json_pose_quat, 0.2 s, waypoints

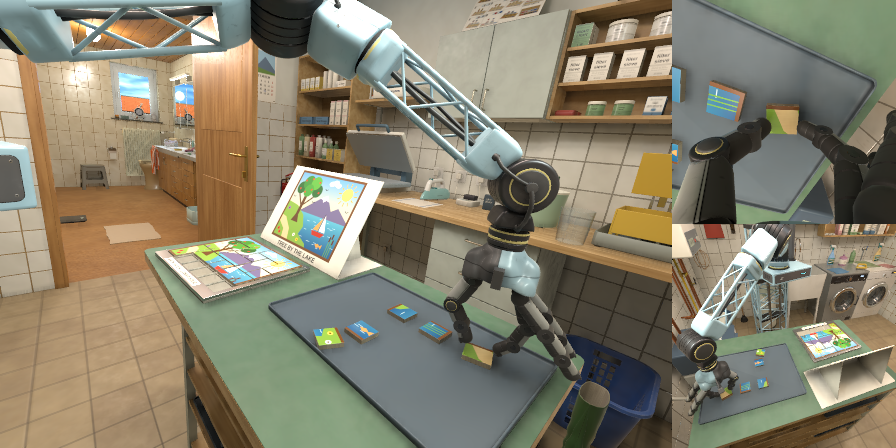R 594 -653 46, 0 0 -100, -1 -100 0, 33, tips 0 -29 176, 30 125 157, 0 28 178, -30 124 157. Base. Camera 30 -651 363, 84 48 -26, 51 -86 8
{"arm": {"position": [0.594, -0.653, 0.046], "rotation": [0.001, -1.000, 0.004, 0.002], "gripper": 0.033, "thumb": [0.000, -0.029, 0.176], "index": [0.030, 0.125, 0.157], "middle": [0.000, 0.028, 0.178], "ring": [-0.030, 0.124, 0.157]}, "base": [0.000, 0.000, 0.000]}

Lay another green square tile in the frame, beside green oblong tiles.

{"arm": {"position": [0.595, -0.655, 0.036], "rotation": [0.001, -1.000, 0.002, 0.002], "gripper": 0.034, "middle": [0.000, 0.027, 0.178], "ring": [-0.030, 0.124, 0.158]}}
